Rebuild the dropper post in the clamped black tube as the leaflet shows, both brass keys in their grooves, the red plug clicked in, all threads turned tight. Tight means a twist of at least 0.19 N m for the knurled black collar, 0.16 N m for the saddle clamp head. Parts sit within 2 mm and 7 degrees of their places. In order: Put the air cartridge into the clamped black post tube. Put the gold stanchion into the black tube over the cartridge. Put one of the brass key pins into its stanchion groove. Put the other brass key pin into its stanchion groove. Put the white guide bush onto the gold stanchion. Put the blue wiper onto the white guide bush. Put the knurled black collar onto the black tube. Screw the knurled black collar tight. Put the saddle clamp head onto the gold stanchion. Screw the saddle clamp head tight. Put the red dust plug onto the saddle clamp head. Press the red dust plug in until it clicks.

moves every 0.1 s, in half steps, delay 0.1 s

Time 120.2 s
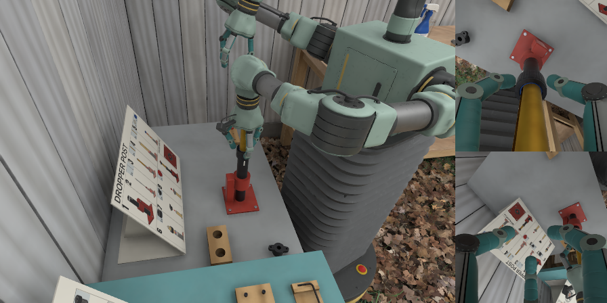C541 R503597466471595492556511418050t500467646i529516646m471516646e507568533 L515640414501600500403501524048t500532646i528484646m472484646e553575354

L503500499499352502500
L503500499499352502500
L503498499499354502500
L503498499500354500500
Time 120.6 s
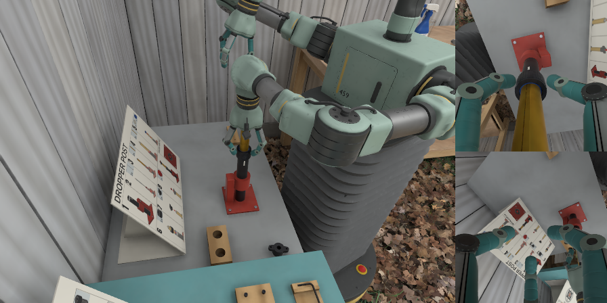C541 R503597466471595492556511418050t500467646i529516646m471516646e507567534 L515640414500600500416500446048t500532646i528484646m472484646e552581354

L503498499500364500500
L503498499500384500500
L503498499500418500500
L503498499500452500500
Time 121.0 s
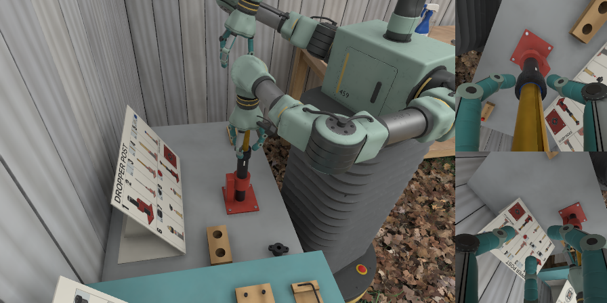C541 R503597466471595492556511418050t500467646i529516646m471516646e507567534 L515640414500600500466500406048t500532646i528484646m472484646e552586354

hold
hold
hold
hold
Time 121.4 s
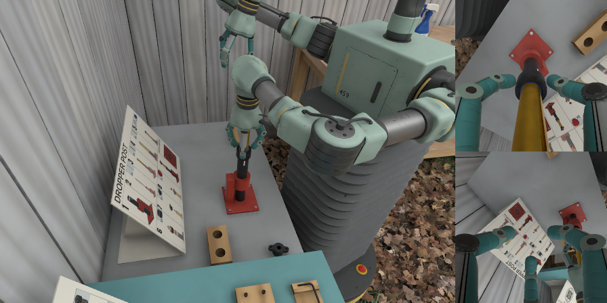C541 R503597466471595492556511418050t500467646i529516646m471516646e507567534 L515640414500600500486500401048t500532646i528484646m472484646e552587354

hold
hold
hold
L504500498
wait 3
Lt500496500i497502500m503502500
Li496502500m504502500
Lt500496500m504502500
Lt500496500i496502500m501501500
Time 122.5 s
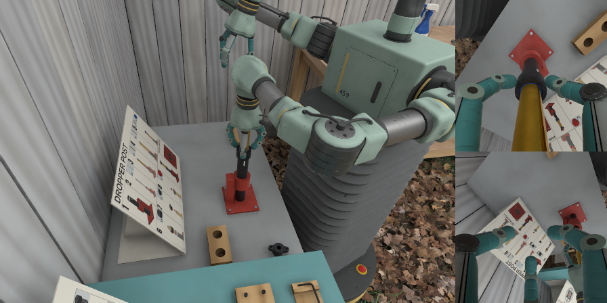C541 R503597466471595492556511418050t500467646i529516646m471516646e507567534 L515640413500600500486500401043t500529646i526485646m474485646e552587354

Lt500498499i497502499m503502499
Lt500493497i491505496m510506496
Lt500488495i485509493m516509493
Lt500488496i484509493m517510493
L503498499500504500500t500488496
L503500499500524500500
L503500499500550500500e501500498
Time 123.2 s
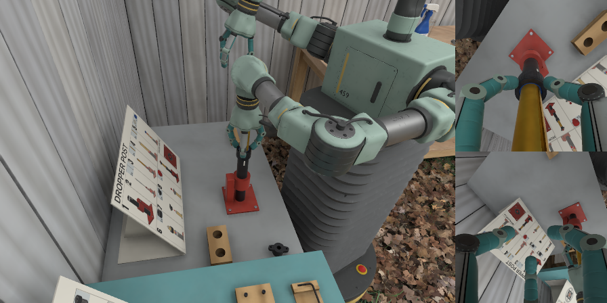C541 R503597466471595492556511418050t500467646i529516646m471516646e507567534 L515640413500600500485500401039t500527646i524486646m476486646e552587354

L503502499500586500500m516508493
L503502499500616500500
L503500499500636500500
L503500499500646500500
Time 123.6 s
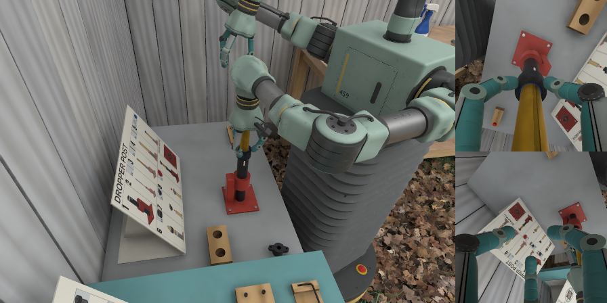C541 R504597466471595492556511418050t500467646i529516646m471516646e507568533 L515640413500600500443500418039t500527646i524486646m476487646e552585354

L504500498500648500500
L504500498500648500500
L504502498501648498500
L504500498501650498500
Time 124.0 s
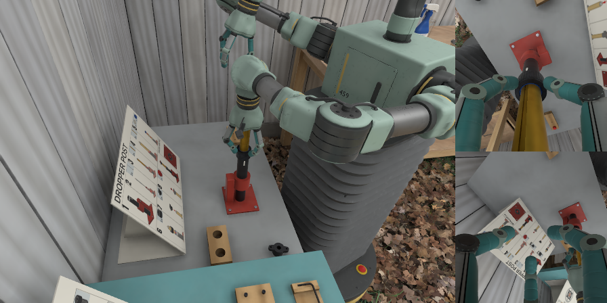C541 R503597466471595492556511418050t500467646i529516646m471516646e507568533 L515640413500600499404500473039t500527646i524486646m476487646e552579354

L504500498501650498500
L504500498500650500500e502478504
L504500498500648500500
L504500498500648500500
